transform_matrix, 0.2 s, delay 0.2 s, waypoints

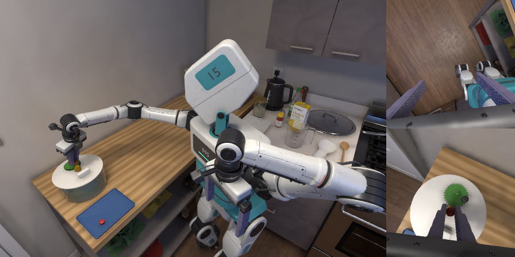R 627 -441 187, 20 -28 -94, -80 -60 1, 21. L 265 262 341, 0 0 -100, 0 -100 0, 128. Base. Camera 536 549 919, -42 -70 -57, -85 53 -2
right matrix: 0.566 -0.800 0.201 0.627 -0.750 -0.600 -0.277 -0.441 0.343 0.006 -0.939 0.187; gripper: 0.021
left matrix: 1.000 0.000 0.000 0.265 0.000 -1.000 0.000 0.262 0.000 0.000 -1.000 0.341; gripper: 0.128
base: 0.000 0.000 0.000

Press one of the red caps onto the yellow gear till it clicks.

right matrix: 0.564 -0.799 0.208 0.627 -0.751 -0.601 -0.273 -0.441 0.343 -0.002 -0.939 0.164; gripper: 0.000
